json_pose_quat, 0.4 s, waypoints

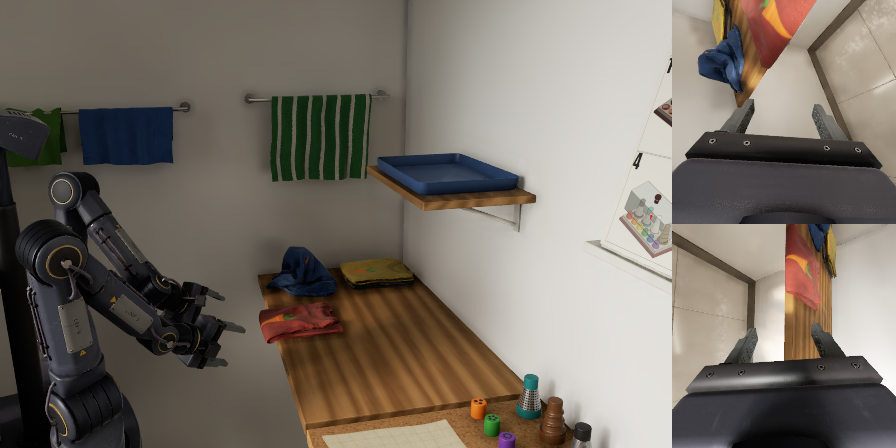R 396 -90 58, 81 35 -47, 52 -5 85, 78. L 426 126 46, 76 32 -57, -47 -35 -81, 84. Base. Camera -18 -1381 729, 46 85 -27, 88 -48 -1
{"right": {"position": [0.396, -0.090, 0.058], "rotation": [0.224, 0.559, 0.650, 0.463], "gripper": 0.078}, "left": {"position": [0.426, 0.126, 0.046], "rotation": [0.368, -0.770, 0.438, -0.282], "gripper": 0.084}, "base": [0.000, 0.000, 0.000]}

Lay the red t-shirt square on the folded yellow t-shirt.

{"right": {"position": [0.417, -0.072, 0.050], "rotation": [0.238, 0.538, 0.645, 0.487]}, "left": {"position": [0.445, 0.123, 0.040], "rotation": [0.402, -0.728, 0.465, -0.305], "gripper": 0.081}}
